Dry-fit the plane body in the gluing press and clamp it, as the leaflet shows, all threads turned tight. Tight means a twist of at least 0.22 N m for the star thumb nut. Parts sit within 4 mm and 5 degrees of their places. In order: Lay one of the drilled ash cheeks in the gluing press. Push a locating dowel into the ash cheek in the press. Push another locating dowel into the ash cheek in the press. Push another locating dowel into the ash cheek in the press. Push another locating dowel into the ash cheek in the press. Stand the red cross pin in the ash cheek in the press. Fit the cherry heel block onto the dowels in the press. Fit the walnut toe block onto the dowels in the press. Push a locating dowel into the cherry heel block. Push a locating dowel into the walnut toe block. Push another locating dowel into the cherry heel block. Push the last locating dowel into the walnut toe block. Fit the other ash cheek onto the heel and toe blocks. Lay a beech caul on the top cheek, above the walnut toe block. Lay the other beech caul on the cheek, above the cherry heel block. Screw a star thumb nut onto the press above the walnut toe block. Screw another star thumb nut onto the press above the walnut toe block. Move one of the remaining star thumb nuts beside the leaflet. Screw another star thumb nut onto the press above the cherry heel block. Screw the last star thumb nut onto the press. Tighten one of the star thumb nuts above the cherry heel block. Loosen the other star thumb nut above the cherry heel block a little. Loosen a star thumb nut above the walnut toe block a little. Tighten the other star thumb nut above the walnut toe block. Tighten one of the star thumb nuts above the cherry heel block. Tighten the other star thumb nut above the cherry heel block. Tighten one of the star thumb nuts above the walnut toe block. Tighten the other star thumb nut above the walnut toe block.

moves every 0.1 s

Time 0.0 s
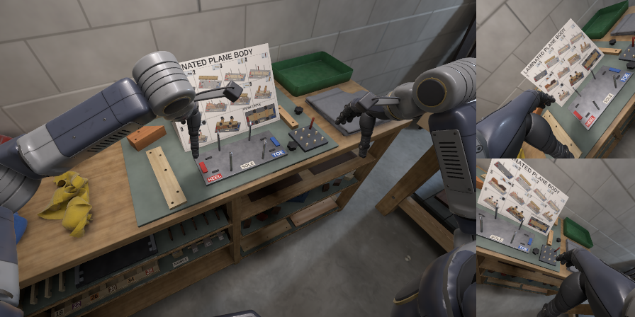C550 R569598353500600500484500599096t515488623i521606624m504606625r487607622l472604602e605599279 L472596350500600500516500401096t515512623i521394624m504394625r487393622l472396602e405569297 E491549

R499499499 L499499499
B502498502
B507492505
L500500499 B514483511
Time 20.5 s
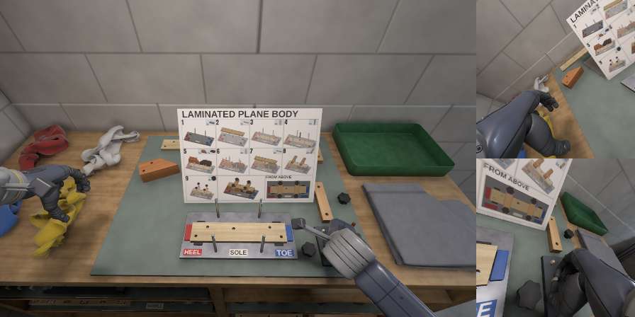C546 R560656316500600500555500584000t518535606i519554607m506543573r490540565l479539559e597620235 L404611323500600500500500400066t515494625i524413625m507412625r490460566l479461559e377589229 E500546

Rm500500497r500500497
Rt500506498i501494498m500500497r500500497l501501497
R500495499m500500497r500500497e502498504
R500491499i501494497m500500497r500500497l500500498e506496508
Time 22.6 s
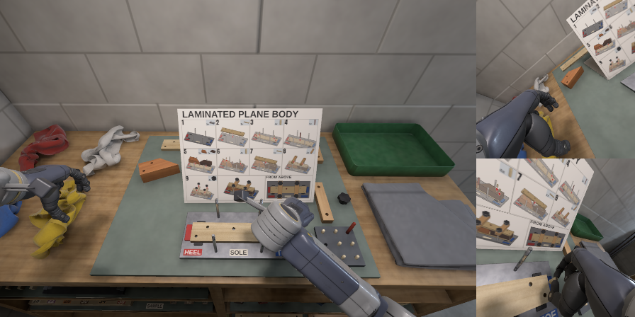C546 R529643326502600506563494577000t517536606i519554608m507545562r490543556l478541551e570630265 L404611322500600500500500400066t515494625i524413625m507412625r490460566l479461559e378589229 E500546

R479509505501502500500t501505498
R490510502i501494497
R497508499
Rt501503499i501496498
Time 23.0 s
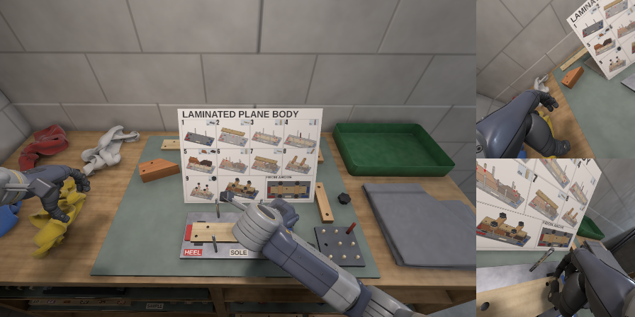C546 R523647327502600506565494576000t517536606i519554608m507545562r490543556l478541551e567629268 L404611322500600500500500400066t515494625i524413625m507412625r490460566l479461559e378589228 E500546

Rt501502499i501497498m500499501r500500501
Rm500499503r500499502l500500501
Ri500498499r500499502l500499502
Rm500500503r500499502
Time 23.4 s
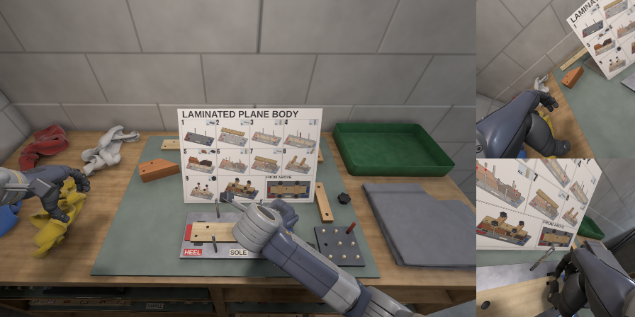C546 R523647327502600507564494576000t518535606i519554608m507544565r490542557l478541552e567629268 L404611322500600500500500400066t515494625i524413625m507412625r490460566l479461559e378589228 E500546

hold
R502499500
hold
hold
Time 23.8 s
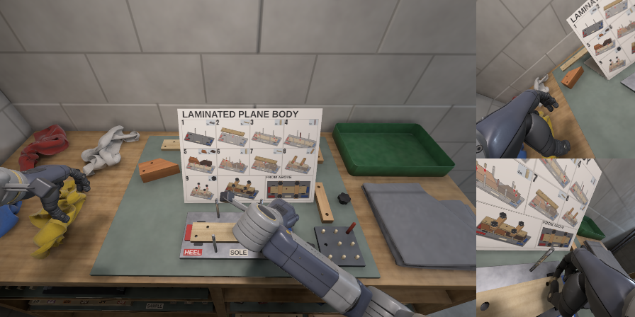C546 R523647327502600507564494576000t518535606i519554608m507544566r490542559l478540553e567629268 L404611322500600500500500400066t515494625i524413625m507412625r490460566l479461559e378589228 E500546

hold
R501502498
R500505498500500499500
R501505498
R501504499
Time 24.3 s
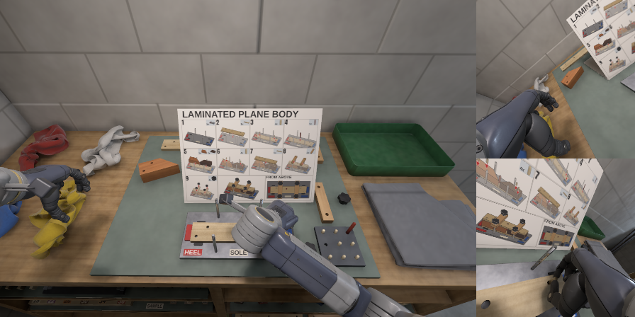C546 R523649327503600506564493576000t518535606i519554608m507544566r490542559l478540553e567630267 L404611322500600500500500400066t515494625i524413625m507412625r490460566l479461559e378589228 E500546

R501504499
R501504499
hold
hold
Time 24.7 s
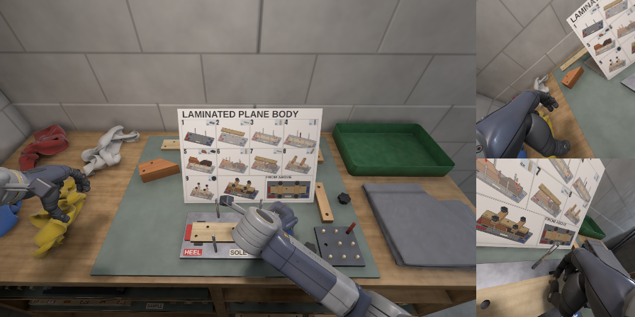C546 R523650327503600507564493576000t518535606i519554608m507544566r490542559l478540553e567630266 L404611322500600500500500400066t515494625i524413625m507412625r490460566l479461559e378589228 E500546

hold
R501502499
R501503499t500502499m500500501r500500501l501500501
R501504499t500502500i501497498
R501504499t500501500r500500501l501500501
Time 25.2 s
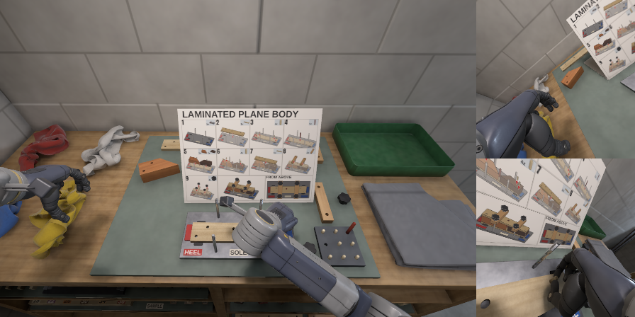C546 R523651327503600506564493576000t518535606i519554607m507544567r490542559l479540554e567630265 L404611322500600500500500400066t515494625i524413625m507412625r490460566l479461559e378589229 E500546

Ri500498499
hold
hold
Lt504497501i500496500
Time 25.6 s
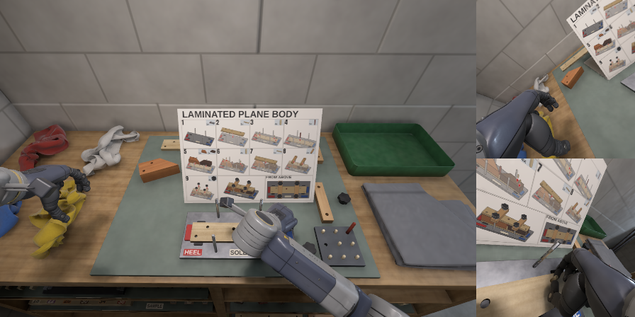C546 R523652327503600506564493576000t518535606i519553607m507544567r490542560l479540554e567631265 L404611322500600500500500400066t515494625i524413625m507412625r490460566l479461559e378589228 E500546

Lt531480499i501484498m500489501r500500505l500500501
Lt552456486i502462486m499470499r498491535l500500514
Lt548435468i502456478m498450488r493449553l492479540
Lt516428455i501467479m498451478r492404529l481436536
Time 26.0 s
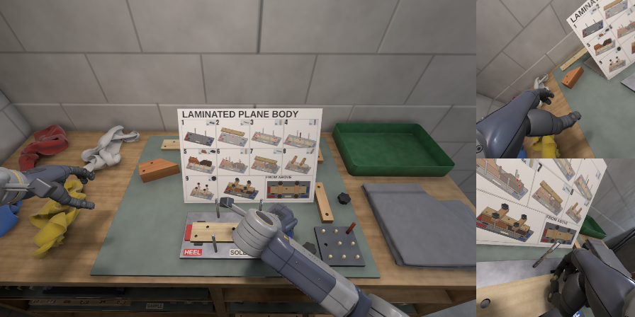C546 R523652327503600506564493576000t518535606i519553607m507544567r490542560l479540554e567631265 L404611322500600500500500400060t569452612i526375613m506379624r488448605l479459580e378589229 E500546

Lt488444462i501485488m499468479r495414498l481419507
Lt481470480i501493493r499454482l488446488
Lt491492496i499500500m500497497l499487492
Lt497507506i493521517m499522516r501506504l500499499
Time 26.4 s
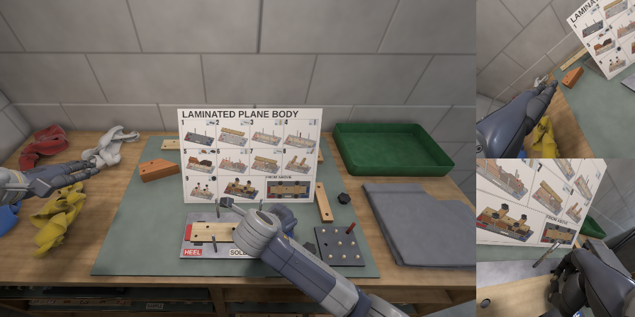C546 R523652327503600506564493576000t518535606i519553607m507544567r490542560l479540554e567631265 L404611322500600500500500400029t559398575i526359600m505348603r483362604l460385592e378589229 E500546

Lt494521512i490554528m499570520r502546516l502516509
Lt483534511i493579521m501598487r505586495l511557506
Lt472542501i498565507m502577457r506582457l516573477
Lt471537494i500535498m503534457r506545452l512551460
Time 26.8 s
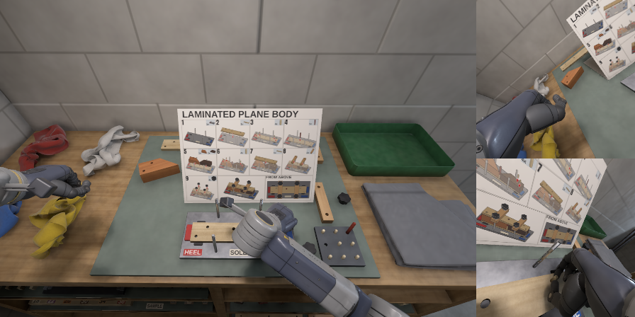C546 R523652327503600506564493576000t518535606i519553607m507544567r490542560l479540554e567631265 L404611322500600500500500400000t546425588i516426629m503440610r486436611l468428603e378589228 E500546

Lt481523493l508517465
Lt492510497i500503499m500502493r500501492
Lt497502498r500500494l502500495
Ri500499500 L506499499500499500500t498502499i501505499m501500497r500499495
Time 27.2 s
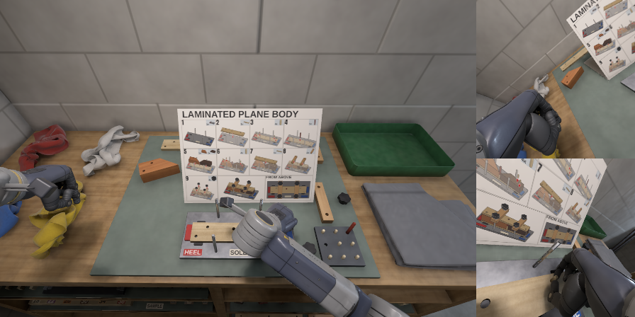C546 R523652327503600506564493576000t518535606i519553607m507544567r490542560l479540554e567631265 L404611322500600500500500400000t523454581i517448626m506457577r490460569l477462561e378589228 E500546

Rt500501500i500499500 L515499499500498500500
Rt500498500i500502500 L528498500501497500500
Rt500497500i500503500 L540497500502497500500m500500499
R501496499t500495500i499504500 L547498500502496500500e496498530
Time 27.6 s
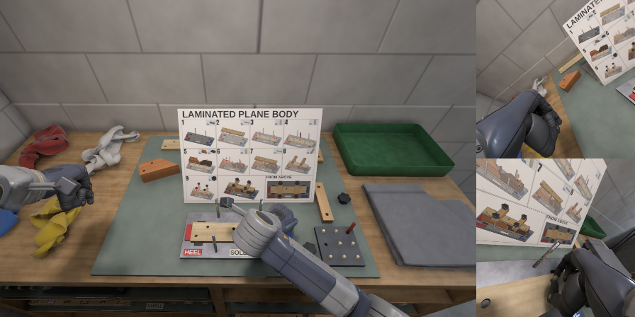C546 R523652327503600506564493576002t518533606i519555607m507544567r490542560l479540554e567631265 L415610323500600502504502400000t521456581i517452625m507457575r490459566l478461560e377590234 E500546

R502489499499499500500t500492501i499510500m500500502r500499502l500500501 L551498500502495500500e496495541
R507488497499496500500t500496500m500499503r500500502l500500502 L553497500502495500500e500495553
R514493494499490500500i499506500m500498504r500500503l500500503e512502482 L553497501502495500500e506495561
R520498491499487500500m500500504r500500502e515505467 L548498500502496500500e511495560
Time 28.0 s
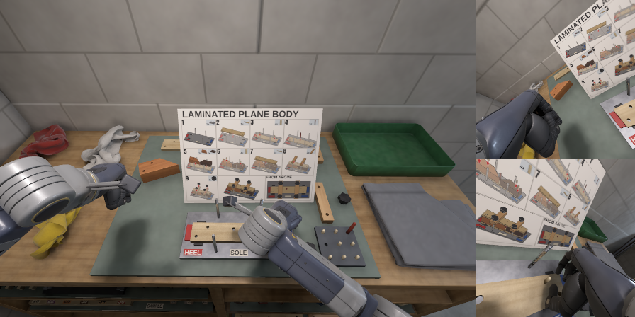C546 R525648326503600506561494579012t518528607i518564607m507544570r490541562l479540556e569631262 L434609323500600504510504401000t521456581i517452625m506457574r490459566l478461560e377587256 E500546

R521499491500486500500m500500503r500500502l500500502e517504465 L539498499502496499500e513496550
R520499491500485500500m500501502r500500502e526497474 L532499499502497499500e515497543
R521499491500485500500e541487485 L530501500501497500500e518497541
R528500489499481500500l500499501e558474485 L534503501501497500500e525498545
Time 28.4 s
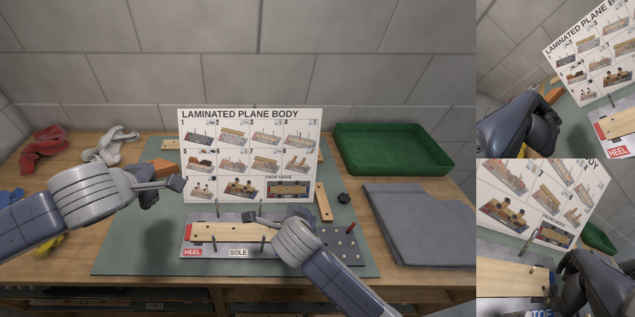C546 R533648323502600506541494591012t518528606i517565607m507544573r490541564l478540558e581629251 L450609324500600507515507401000t521456581i517452625m506457574r490459566l478461560e384586276 E500546

R535502486498477500500r500499501e569460476 L539505501501497500500e530491548
R539503483497474500500e569447466 L542508500502496500500e533479550
R541502481497472500500r500499501l501500501 L544511499502496500500e540471549
R541501481498471500500 L545515499502496500500e546471546
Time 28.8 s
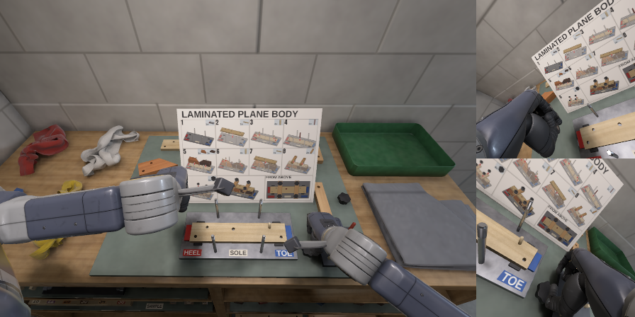C546 R550649316501600503501497600012t518528606i517566607m507544574r490540566l478539559e610607237 L469613324499600510521510403000t521456581i517452625m506457574r490459566l478461560e398578298 E500546

R539500482498472500500 L544518500502496500500e551474540
R535500484498474500500 L544520500502496499500e555476533
R530500488499478501500 L545522501502495499500e559483527
R524500492500483501500 L545523501502495499500e558497519
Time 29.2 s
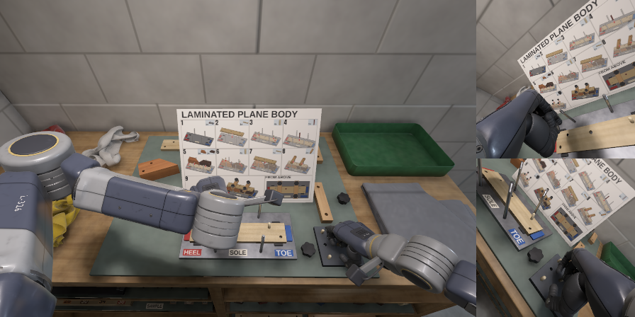C546 R565650309500600499463501593012t518528606i517566607m507544574r490540566l479539560e624571230 L489622325498599513528513405000t521456581i517452625m506457574r490459566l478461560e422568313 E500546

R514503497500490500500 L545523500502496499500e555511511
R505507499500496500500 L545522500502496499500e552517505
R500505499 L543522500502496499500e550517500
L540520499501497500500e545514497
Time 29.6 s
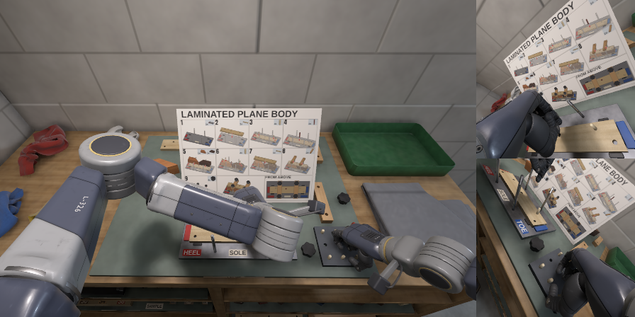C546 R569652308500600499455501589012t518528606i517566607m507544574r490540566l479539560e625561233 L506631326498599515534515407000t521456581i517452625m506457574r490459566l478461560e446574315 E500546

R499499498 L533517499501497500500e537512495
L525514499502498499500e528510494
L514513499501499499500e515507496
L505511499
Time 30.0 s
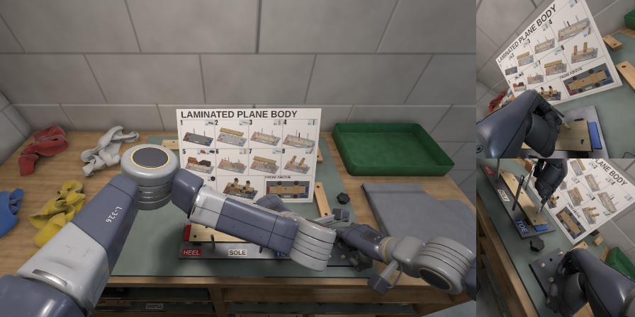C546 R569652308500600499455500589012t518528606i517566607m507544574r490540566l479539560e624561233 L520639326497599517537516409000t521456581i517452625m506457574r490459566l478461560e458578314 E500546

L501506499
hold
hold
hold
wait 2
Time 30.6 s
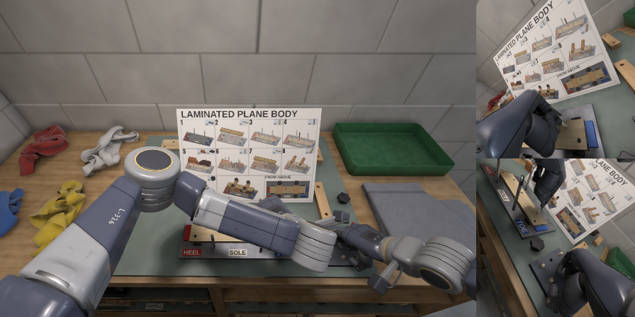C546 R569652308500600499455500589012t518528606i517566607m507544574r490540566l479539560e625561233 L521641326497599516537516409000t521456581i517452625m506457574r490459566l478461560e459579313 E500546

R497500500 L497499500
hold
R498499499
hold
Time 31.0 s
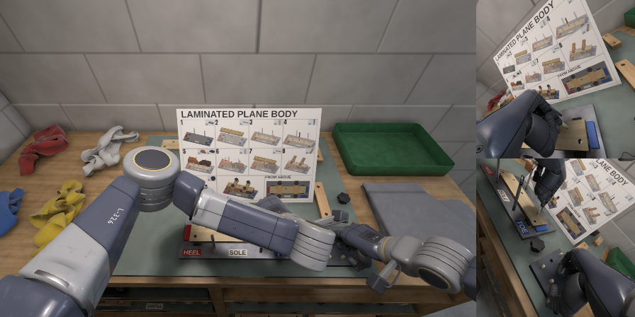C546 R568652308500600499455500589012t518528606i517566607m507544574r490540566l479539560e625562233 L520641326498599516537516409000t521456581i517452625m506457574r490459566l478461560e459579313 E500546

hold
R499504499501499500500t500505500i501495500 L499504499
R498508499 L498509499
R498509499i501495500 L498510499
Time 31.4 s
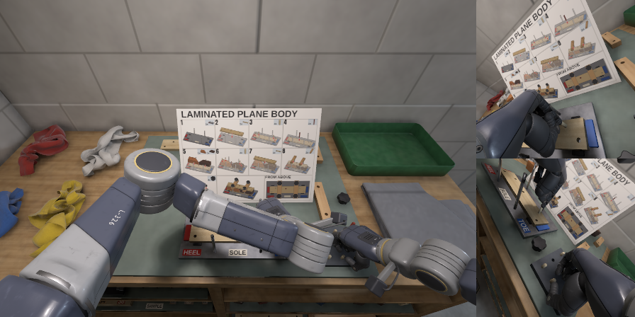C546 R568654308500600500454500589006t518531606i518562608m507544574r490540566l479539560e625564233 L520643326498599516537516409000t521456581i517452625m506457574r490459566l478461560e459580313 E500546

R499507499t500502500i500495500 L498508499
R499504499i500495500 L498508499i500501500
Rt500502500i500495500 L498509499
Rt500503500i501495500 L498511498499500500500i499499500
